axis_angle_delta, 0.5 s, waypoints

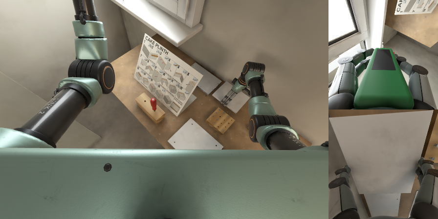R 554 -410 52, 0 0 -100, -70 72 0, 126, tips 0 -82 141, 12 79 142, -12 79 142. L 738 195 532, 68 -2 -73, -61 53 -59, 35, tips 0 26 145, 12 -26 146, -12 -26 146. Base. Camera 118 -1 785, 42 0 -91, 1 -100 0

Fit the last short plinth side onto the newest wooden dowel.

right position: 0.0 0.0 0.1; rotation: -0.39 -0.90 0.19 0.1; thumb: 0.0 4.5 0.8; index: 0.0 -3.5 0.8; middle: 0.0 -3.4 0.8
left position: -0.1 0.0 0.1; gripper: 2.0; thumb: 0.0 -4.2 -2.3; index: 0.0 3.2 -1.2; middle: 0.0 3.7 -1.9
base: 0.0 0.0 0.0
